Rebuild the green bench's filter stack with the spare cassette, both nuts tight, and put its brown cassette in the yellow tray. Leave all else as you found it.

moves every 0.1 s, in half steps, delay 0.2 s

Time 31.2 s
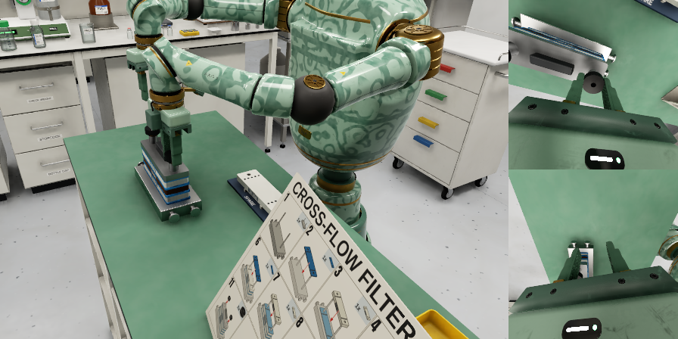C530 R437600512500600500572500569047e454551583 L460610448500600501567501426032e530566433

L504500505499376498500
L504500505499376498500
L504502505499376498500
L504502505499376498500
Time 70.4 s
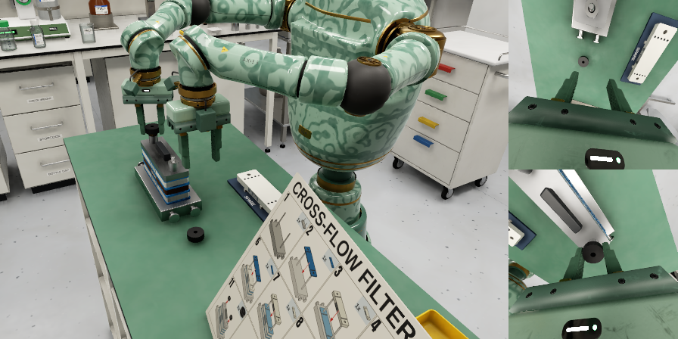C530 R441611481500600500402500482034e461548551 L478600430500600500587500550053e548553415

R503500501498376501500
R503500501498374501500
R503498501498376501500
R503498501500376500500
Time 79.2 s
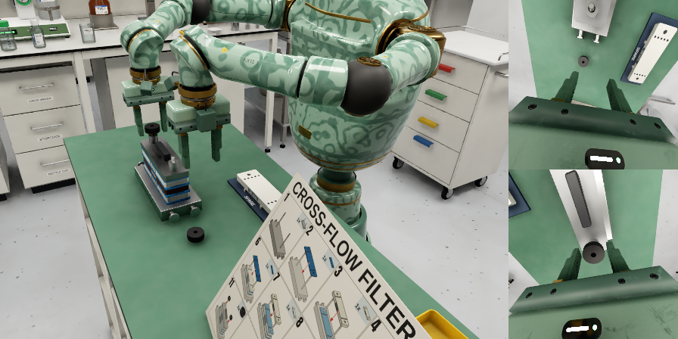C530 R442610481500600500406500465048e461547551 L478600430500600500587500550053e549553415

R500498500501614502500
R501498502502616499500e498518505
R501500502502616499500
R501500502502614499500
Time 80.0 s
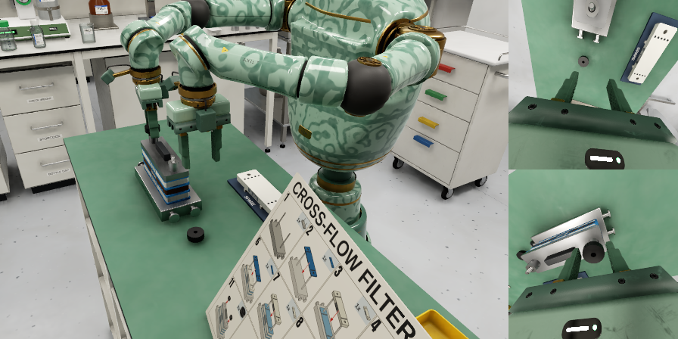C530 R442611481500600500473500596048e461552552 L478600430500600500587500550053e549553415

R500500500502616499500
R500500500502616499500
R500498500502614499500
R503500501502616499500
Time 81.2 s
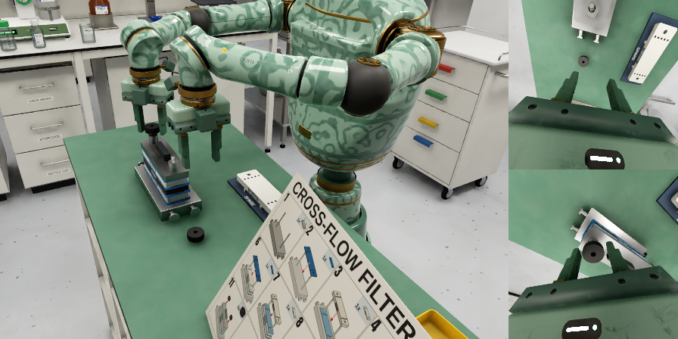C530 R442610481500600500597500476048e461559551 L478600430500600500587500550053e549553415

hold
hold
hold
R500500500500492500500
R502500499500454500500
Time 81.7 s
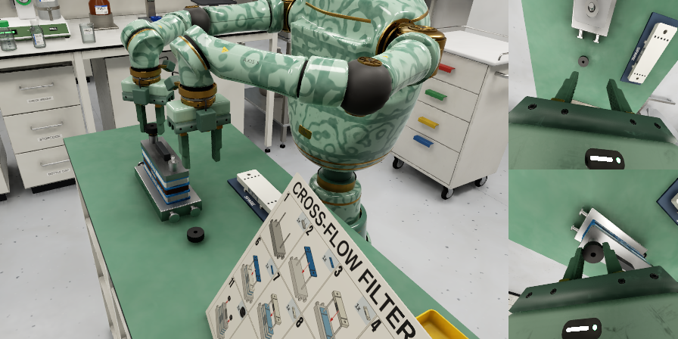C530 R442610481500600500597500477035e461559552 L478600430500600500587500550053e549553415

R502500499498412501500
R502500499498388501500
R501500502500384500500e500492500
R503500501498384501500
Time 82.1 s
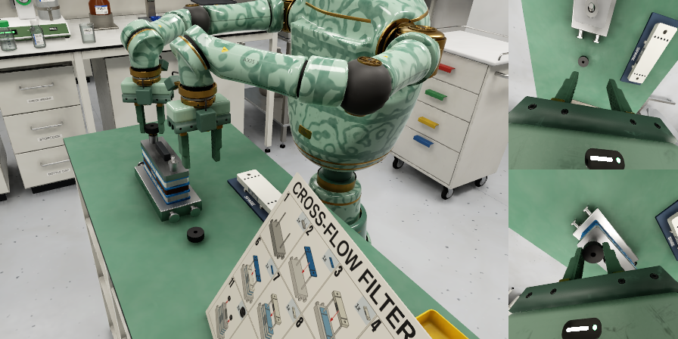C530 R442610481500600500600500509034e461557552 L478600430500600500587500550053e548553415

R503500501498384501500
R503500501498382501500
R503500501498382501500
R503500501498382501500
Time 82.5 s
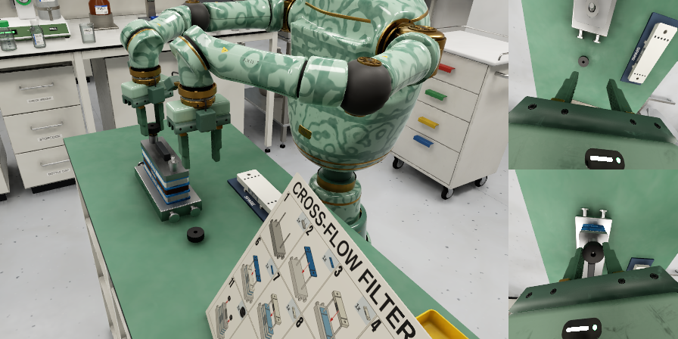C530 R442610481500600500560500580034e461555552 L478600430500600500587500550053e549553415

R503500501498382501500
R503498501498382501500
R503498501497382499500
R503498501497382499500
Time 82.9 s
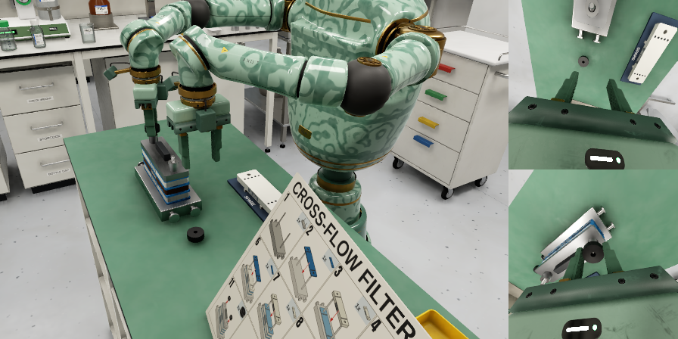C530 R441610481500600501480499598034e461552551 L478600430500600500587500550053e549553415

R503498501497384499500
R503498501497382499500
R503498501497382499500
R503498501497382499500
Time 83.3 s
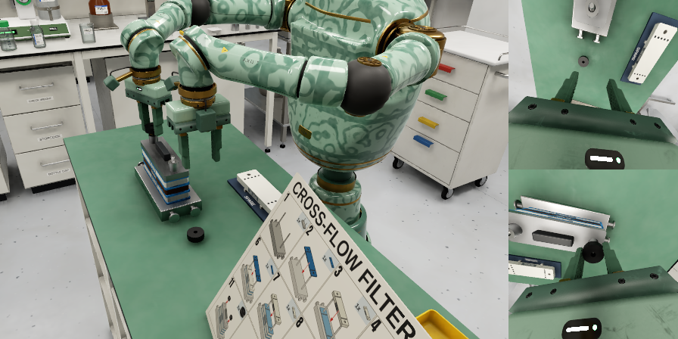C530 R441610481499600501413499550034e461549551 L478600430500600500587500550053e549553415

R503498501497384499500
R503498501499384498500
R503498501500382500500
R503498501498380501500
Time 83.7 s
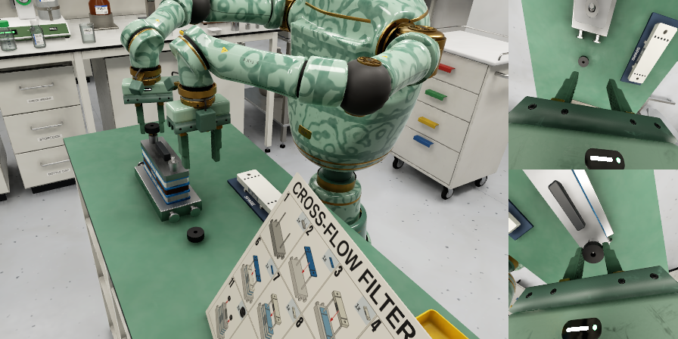C530 R441610481499600500405499469034e461547551 L478600430500600500587500550053e549553415

R503498501499384498500
R503498501498384501500
R503498501498384501500
R503498501498382501500
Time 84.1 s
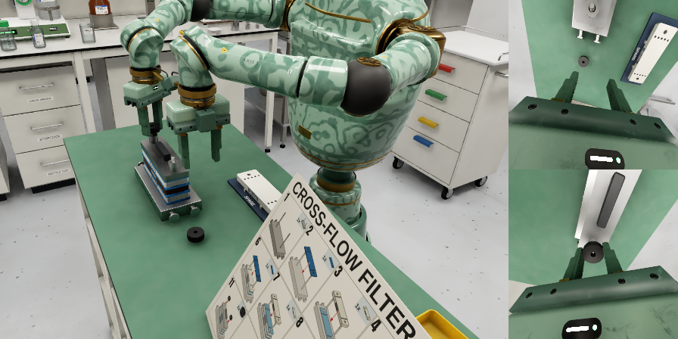C530 R441610481500600500461500408034e462545550 L478600430500600500587500550053e549553415

R503498501500390500500
R503498501500422500500
R503498501500460500500
R503494501500486500500
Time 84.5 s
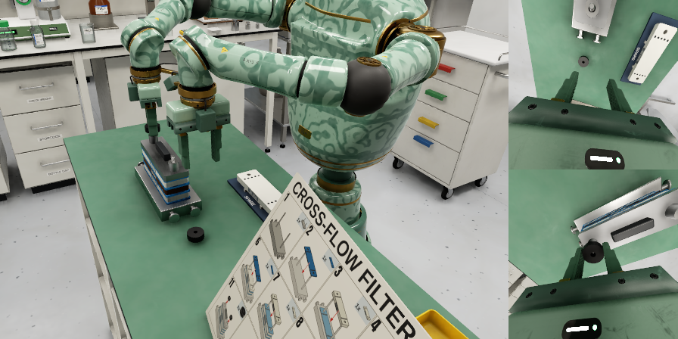C530 R441610481499600500540500409034e462544551 L478600430500600500587500550053e549553415

R503492501
R503492501
hold
hold
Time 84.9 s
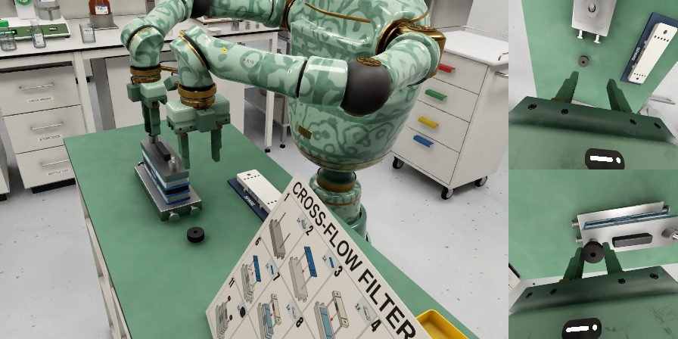C530 R441609481499600500557500418034e462543551 L478600430500600500587500550053e549553415

hold
R500476504 L484502523
R496456515 L467504547500500500496
R482462551499502498500 L449504570
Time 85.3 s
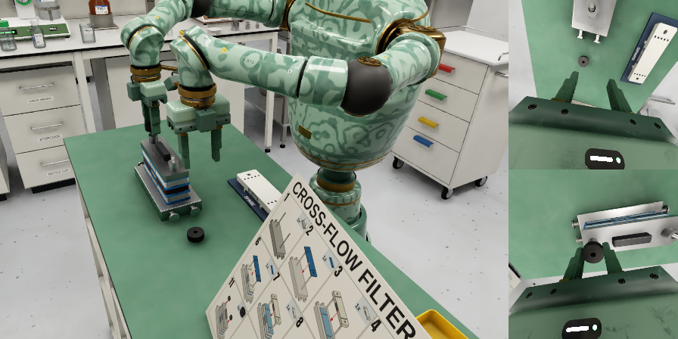C530 R441609481499600500556500417034e462543551 L478600430500600500587500550053e549553415

R467484589499504498500e470488583 L440506579
R456500609500504500500e468500601 L435508586
R456512609502504499500 L433508587501500502497
R466542591502506499500 L439506582
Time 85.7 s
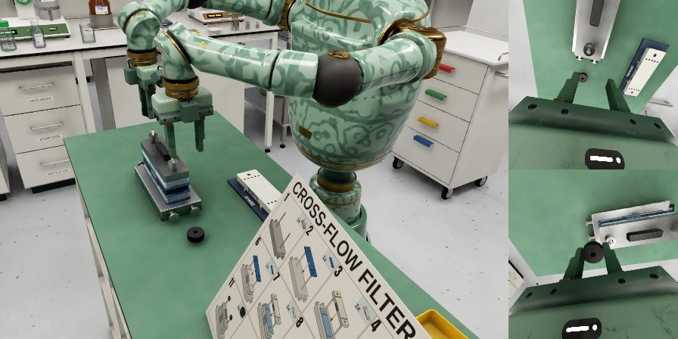C530 R437603494500600499555499416034e459539560 L467602444501600500587499550049e538553424

R474572572502506499500 L445506575499500503500
R484594545500506500500 L455506559
R490598525500506500500 L467504542
R496580511 L483500521
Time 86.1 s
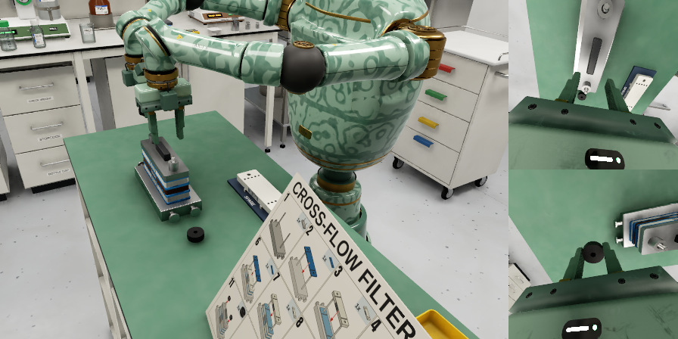C530 R430613511500600500552500414034e455543577 L455603461501600500587499550046e525554440

R500556504
R501526502
R501510502
hold
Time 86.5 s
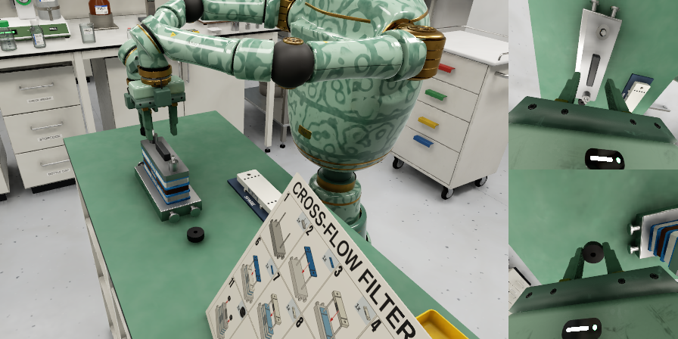C530 R429629513501600500550500413034e454552579 L451603465500600500587500550046e521554447

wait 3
L501500502
R503512501 L500510500
R502536499 L500528500
R500552500 L500538500
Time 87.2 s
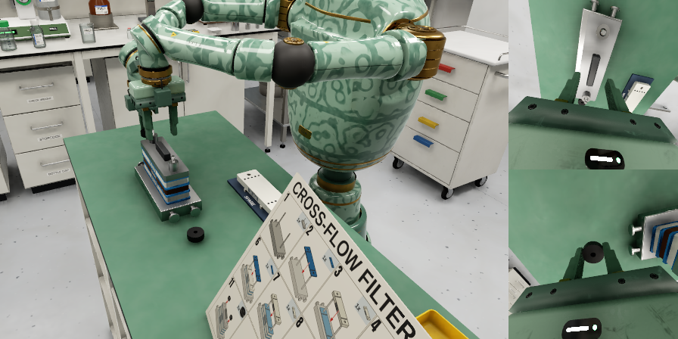C530 R429629514500600500550500413034e454553579 L451603465500600500587500550046e521554447

R500552500 L498538501
R500542500 L500532500
R503532501 L503530501
R500518500499502503500 L502522499
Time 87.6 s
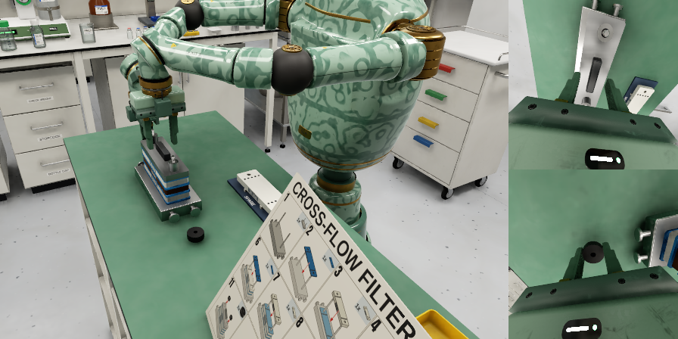C530 R429638514501600500550500413034e454558577 L451610464500600500587500550046e521558447

hold
R501500502500500500500
hold
hold
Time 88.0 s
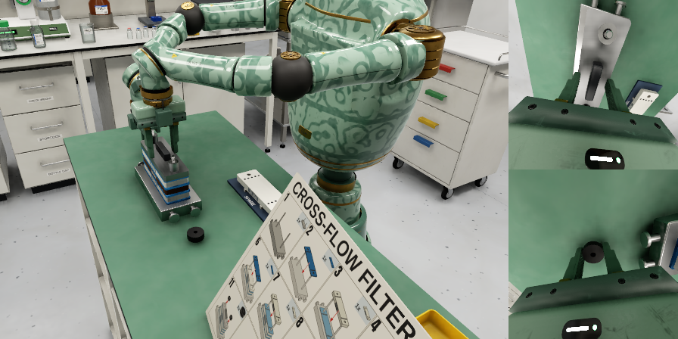C530 R429643514500600500550500413034e454561576 L451615464500600500587500550046e521561448

hold
R502500499500500500519 L501498502500500500460
L501498502500500500460
L503500501500500500472
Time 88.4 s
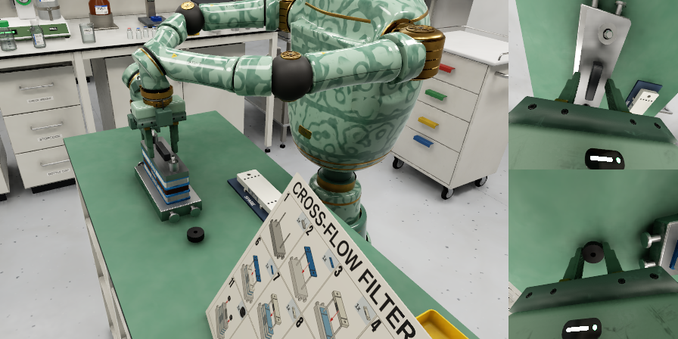C530 R429643514500600500550500413037e454561576 L451615464500600500587500550044e521560448

hold
hold
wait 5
R501472502 L502480499
R501448502 L502460499
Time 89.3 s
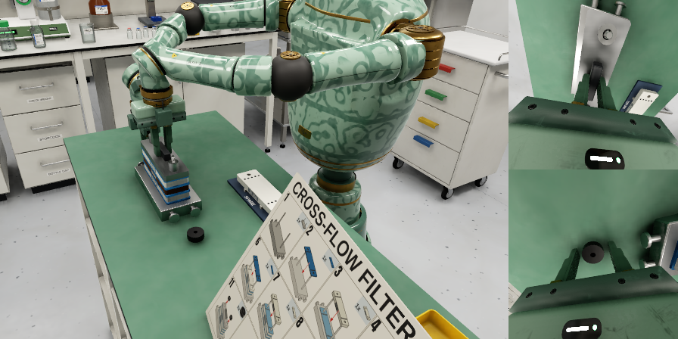C530 R429643514500600500550500413053e454561576 L451615464500600500587500550016e521560448

R503430501 L502442499
R504430500500502500500 L503436501e498458501
R503428501500512500500 L505426497
R503428501500526500500 L511430490
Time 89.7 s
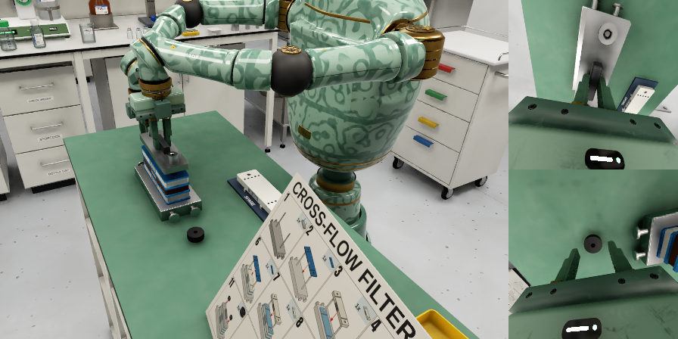C530 R429633514500600500550500413053e454556578 L451609464500600500587500550016e521558447

R503428501502546499500 L538450469
R504428500502562499500 L565474450
R504428500502572499500 L578486432
R504432500502570499500 L581488433
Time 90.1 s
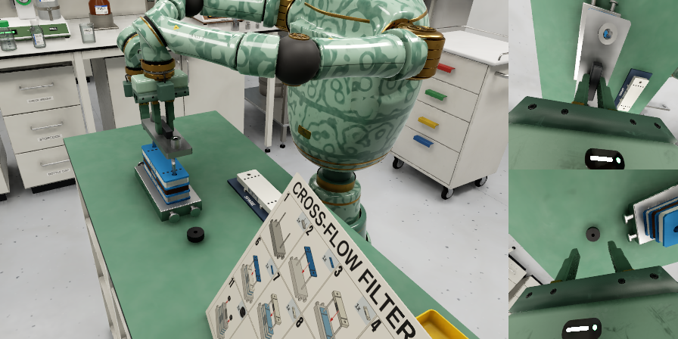C530 R429618514500600500527500404053e454548580 L456599461500600500587500550016e523551443

R503440501500558500500 L581490437
R504452498500548500503 L581488437
R514472478500540500500 L582490435
R525488450502536499504 L581492433
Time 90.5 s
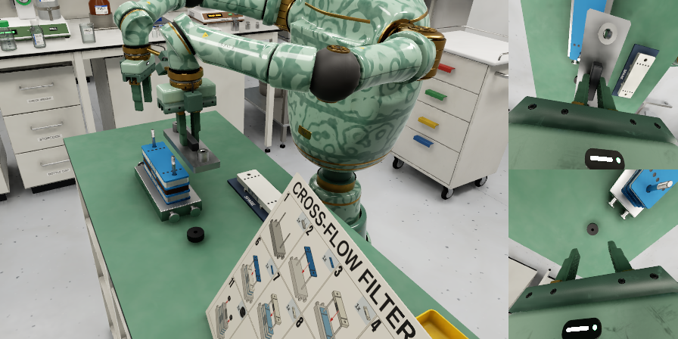C530 R429605513500600500481500402056e455542581 L472599447500600500587500550016e538551424

R537500425502536499500 L576502435
R543500409500542500504 L571516440
R545500403500548500500 L558540455
R547498403500550500505 L543562469
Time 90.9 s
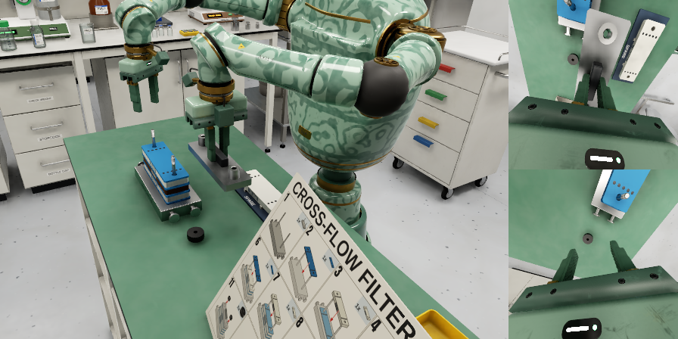C530 R434603501500600500455501411064e456541573 L488600433500600500587500550016e554552411

R547498403501548502500 L524576484
R543500404499546503503 L513578494
R543506409498544501500 L509576500
R539510419498538501500 L507568501
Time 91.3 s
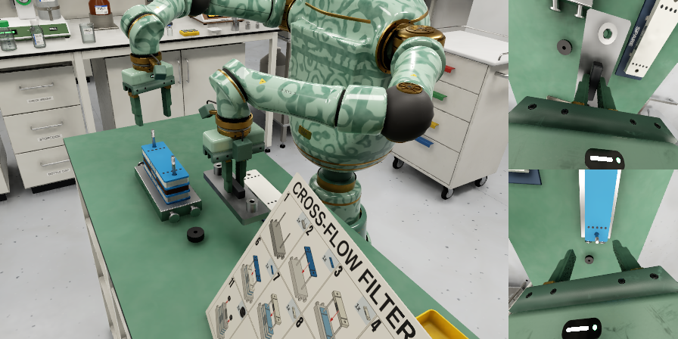C530 R444603481500600501427501432072e461542553 L495616427500600500587500550016e564560407

R528520442498524501500 L505552502
R517528470 L503532501
R505520491 L499512503500500500500
hold
